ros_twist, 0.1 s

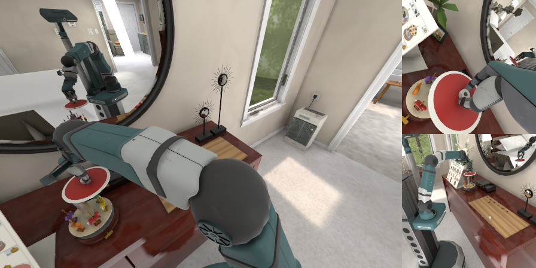R 327 564 261, 0 0 -100, 44 90 0, 9, tips 15 30 124, 15 63 125, 7 44 63. Base. Camera 27 173 675, 80 0 -60, 0 -100 0

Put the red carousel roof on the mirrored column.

twist: {linear: {x: -0.066, y: 0.106, z: -0.061}, angular: {x: 0.01, y: 0.00, z: 0.15}}
gripper: {position: 0.000}
thumb: {thumb_x: 0.000, thumb_y: 0.000, thumb_z: 0.000}
index: {index_x: 0.000, index_y: 0.000, index_z: 0.000}
middle: {middle_x: 0.000, middle_y: 0.000, middle_z: 0.000}
cmd_vel: {linear: {x: 0.000, y: 0.000}, angular: {z: 0.00}}
